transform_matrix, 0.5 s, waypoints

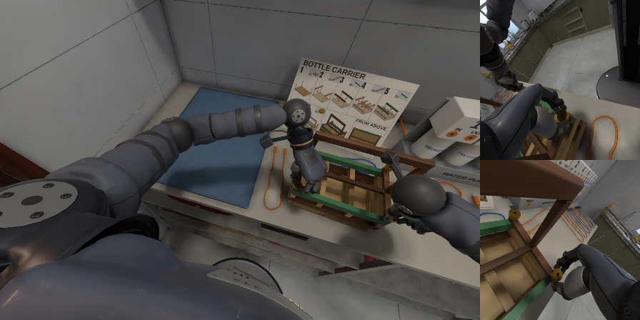R 437 -289 137, 0 0 -100, 44 -90 0, 18, tips 15 29 124, 23 63 125, 7 61 126, -10 42 56, -22 42 51. L 426 -26 138, 0 0 -100, 56 83 0, 18, tips 15 -28 124, 24 -61 126, 6 -61 125, -10 -43 56, -22 -42 51. Base. Head 25 55. Camera 116 30 643, 52 24 -82, 42 -91 0
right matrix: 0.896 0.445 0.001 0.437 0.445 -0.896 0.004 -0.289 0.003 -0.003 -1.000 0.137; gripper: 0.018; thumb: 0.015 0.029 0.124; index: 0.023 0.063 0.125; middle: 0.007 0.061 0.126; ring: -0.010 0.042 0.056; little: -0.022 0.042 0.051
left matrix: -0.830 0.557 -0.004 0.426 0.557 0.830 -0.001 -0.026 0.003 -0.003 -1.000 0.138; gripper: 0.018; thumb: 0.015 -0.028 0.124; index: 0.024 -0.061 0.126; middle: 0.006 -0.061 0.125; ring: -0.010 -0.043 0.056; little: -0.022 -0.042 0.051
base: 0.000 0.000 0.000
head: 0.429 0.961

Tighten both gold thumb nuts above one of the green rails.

right matrix: 0.866 0.500 0.002 0.439 0.500 -0.866 0.003 -0.287 0.003 -0.001 -1.000 0.139; gripper: 0.020; thumb: 0.015 0.027 0.124; index: 0.024 0.065 0.125; middle: 0.007 0.063 0.126
left matrix: -0.864 0.503 -0.004 0.425 0.503 0.864 -0.001 -0.024 0.003 -0.003 -1.000 0.139; gripper: 0.020; thumb: 0.015 -0.026 0.124; index: 0.024 -0.063 0.126; middle: 0.006 -0.063 0.125; little: -0.021 -0.041 0.051
base: 0.000 0.000 -0.001
head: 0.431 0.959
